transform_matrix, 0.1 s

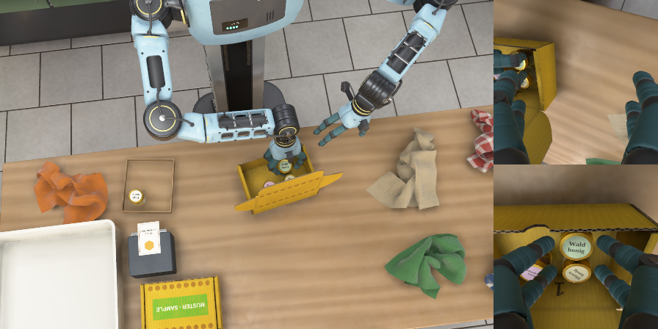R 436 16 68, 18 1 -98, -2 100 0, 42, tips 18 -29 131, 19 29 131, -19 29 131, -19 -29 131. L 417 179 150, 3 -27 -96, -6 96 -27, 112, tips 19 66 131, 19 -66 131, -19 -66 132, -19 66 131. Base. Camera 863 -200 1411, -32 7 -94, 27 96 -2
right matrix: -0.984 -0.023 0.177 0.436 -0.022 1.000 0.006 0.016 -0.177 0.002 -0.984 0.068; gripper: 0.042; thumb: 0.018 -0.029 0.131; index: 0.019 0.029 0.131; middle: -0.019 0.029 0.131; ring: -0.019 -0.029 0.131
left matrix: -0.998 -0.059 0.033 0.417 -0.066 0.961 -0.268 0.179 -0.016 -0.269 -0.963 0.150; gripper: 0.112; thumb: 0.019 0.066 0.131; index: 0.019 -0.066 0.131; middle: -0.019 -0.066 0.132; ring: -0.019 0.066 0.131
base: 0.000 0.000 0.000

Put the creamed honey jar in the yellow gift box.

right matrix: -0.984 -0.023 0.175 0.432 -0.023 1.000 0.004 -0.025 -0.175 0.000 -0.985 0.110; ring: -0.019 -0.031 0.131
left matrix: -0.998 -0.059 0.033 0.416 -0.066 0.962 -0.267 0.179 -0.016 -0.268 -0.963 0.150; ring: -0.019 0.066 0.132
